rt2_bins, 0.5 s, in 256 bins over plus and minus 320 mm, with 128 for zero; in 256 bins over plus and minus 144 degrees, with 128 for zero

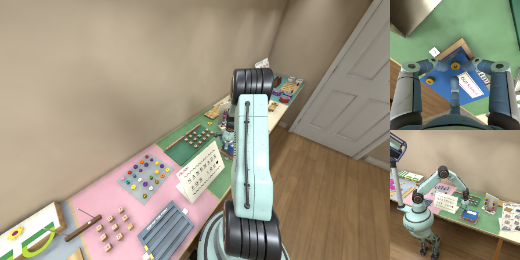R 274 -420 69, 0 -1 -100, 42 -91 1, 29, tips 0 -22 133, 19 11 133, -20 11 132. Base. Camera 28 149 741, 51 -54 -67, -73 -69 0

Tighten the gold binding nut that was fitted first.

0 128 128 120 128 128 128 204 128 128 128 128 128 128 128 128 128 128 128 128
